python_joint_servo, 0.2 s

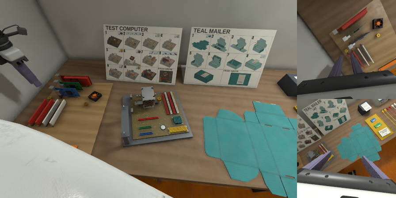R joints 120 56 -69 125 -72 107 -85, 369 -219 389, 42 3 -91, -34 -92 -19, 128. L joints 91 93 -90 71 90 -91 -27, 328 678 135, 0 -1 -100, -9 -100 1, 31. Torso joints 384. Base. Camera 141 31 529, 59 26 -77, 40 -92 0
right.servo_j([2.090, 0.985, -1.201, 2.190, -1.259, 1.870, -1.477])
right.gripper.move(0.128)
left.servo_j([1.587, 1.617, -1.569, 1.241, 1.573, -1.591, -0.464])
left.gripper.move(0.031)
torso.move(0.384)
base.move(0.000, 0.000, 0.000)

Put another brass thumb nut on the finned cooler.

left.servo_j([1.540, 1.615, -1.606, 1.233, 1.596, -1.510, -0.446])
